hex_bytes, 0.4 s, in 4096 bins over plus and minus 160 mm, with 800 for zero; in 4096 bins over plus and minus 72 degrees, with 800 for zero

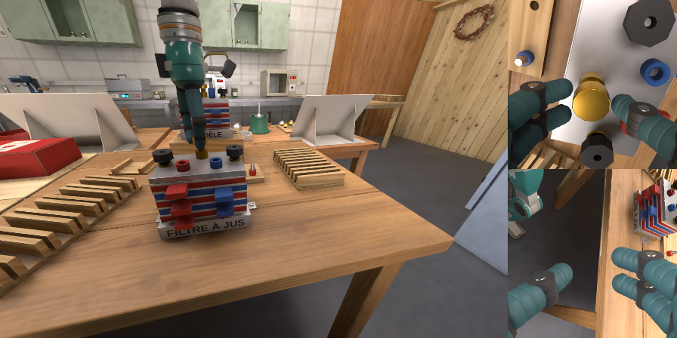R 285 -25 -29, -69 68 25, -28 -57 77, 30, tips 0 -24 145, 12 23 147, -12 23 146. L -108 92 316, 0 100 0, 42 0 -91, 30, tips 0 24 145, 12 -23 146, -12 -24 147. Base. Head 28 27. Camera 256, 0 45 89, 100 0 0

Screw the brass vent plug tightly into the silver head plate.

800800800800800800C328008008008008008008008008008128018077F77FD30BC0980080D800800800800800800800800800800800800
